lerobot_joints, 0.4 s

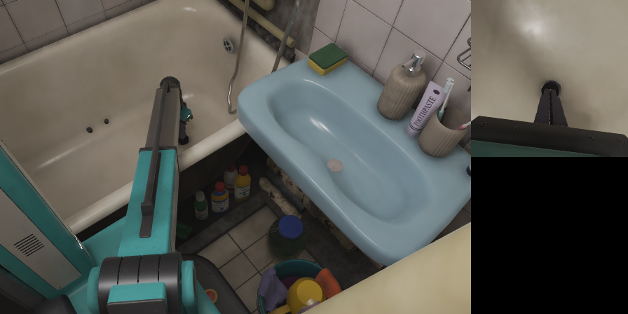R joints -57 67 370 -4 -71 44, 497 667 39, 2 -9 -100, -26 96 -10, 3. Torso joints 322. Camera 40 -263 1379, 35 44 -83, 80 -60 2
{"j1.pos": -57.5, "j2.pos": 67.3, "j3.pos": 370.2, "j4.pos": -4.2, "j5.pos": -71.3, "j6.pos": 44.0, "grip.pos": 3, "t1.pos": 322.0}

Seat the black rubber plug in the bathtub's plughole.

{"j1.pos": -57.3, "j2.pos": 67.5, "j3.pos": 365.8, "j4.pos": -3.7, "j5.pos": -70.9, "j6.pos": 43.7, "grip.pos": 0, "t1.pos": 321.0}
